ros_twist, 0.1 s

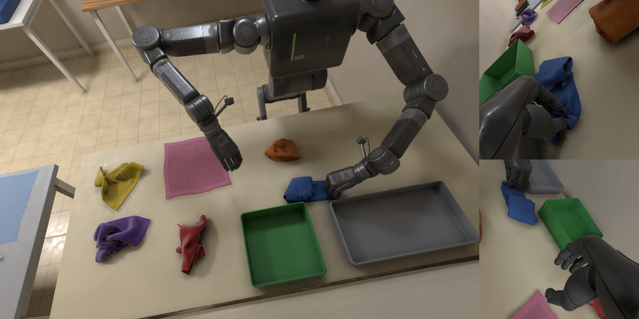R 346 -348 163, 0 0 -100, 86 51 0, 41, tips 15 19 125, 21 75 126, 4 75 125, -13 76 121, -28 77 109. L 468 9 20, 1 -9 -100, -1 100 -9, 0, tips 14 -38 125, 20 -54 126, 4 -52 126, -13 -47 122, -28 -49 109. Base. Camera 787 -311 910, -50 -1 -87, 15 98 -10

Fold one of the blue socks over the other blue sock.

right_twist: {linear: {x: 0.000, y: 0.000, z: 0.000}, angular: {x: 0.00, y: 0.00, z: 0.00}}
right_gripper: {position: 0.041}
right_thumb: {thumb_x: 0.000, thumb_y: 0.000, thumb_z: 0.000}
right_index: {index_x: 0.000, index_y: 0.000, index_z: 0.000}
right_middle: {middle_x: 0.000, middle_y: 0.000, middle_z: 0.000}
right_ring: {ring_x: 0.000, ring_y: 0.000, ring_z: 0.000}
right_little: {little_x: 0.000, little_y: 0.000, little_z: 0.000}
left_twist: {linear: {x: 0.002, y: -0.027, z: 0.069}, angular: {x: 0.20, y: -0.01, z: 0.00}}
left_gripper: {position: 0.000}
left_thumb: {thumb_x: 0.000, thumb_y: 0.000, thumb_z: 0.000}
left_index: {index_x: 0.000, index_y: 0.000, index_z: 0.000}
left_middle: {middle_x: 0.000, middle_y: 0.000, middle_z: 0.000}
left_ring: {ring_x: 0.000, ring_y: 0.000, ring_z: 0.000}
left_little: {little_x: 0.000, little_y: 0.000, little_z: 0.000}
cmd_vel: {linear: {x: 0.000, y: 0.000}, angular: {z: 0.00}}
